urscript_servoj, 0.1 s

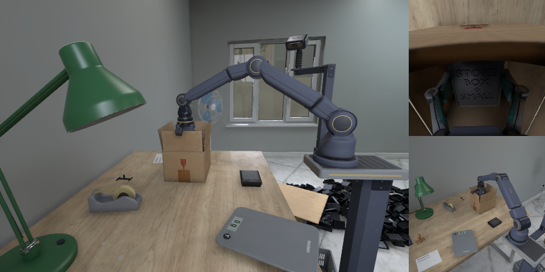R joints 16 51 8 66 -7 63 -95, 644 -108 974, 0 0 -100, 100 -4 0, 75. Camera 475 722 1261, 11 -96 -24, -99 -10 -3
servoj([0.2734, 0.8917, 0.1410, 1.1539, -0.1256, 1.1059, -1.6589])
rq_move(56)

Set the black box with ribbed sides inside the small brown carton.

servoj([0.2725, 0.9498, 0.1370, 1.1889, -0.1341, 1.0093, -1.6528])
rq_move(82)
